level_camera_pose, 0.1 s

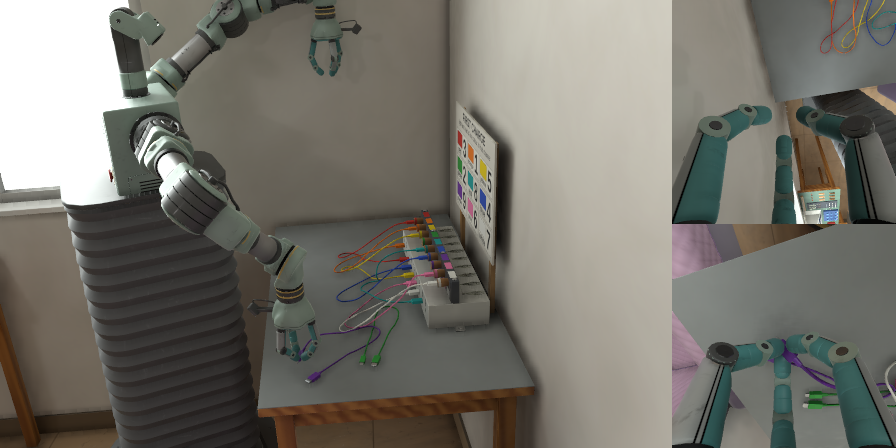R -141 856 1283, 2 100 3, 68 -4 73, 6, tips 0 -9 142, 11 5 144, -12 5 144. L -46 375 2043, 0 100 0, 37 0 -93, 30, tips 0 23 147, 20 -11 147, -20 -11 147. Camera 902, -3 39 92, 100 7 0
R465714571502600503568496573006t500500500i500500500m500500500 L489594761500600500537500407030t500500500i500500500m500500500

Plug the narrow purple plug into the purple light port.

R467703569502600503567496574000t500505497i480495488m520496489 L488594761500600500537500407031i501500500
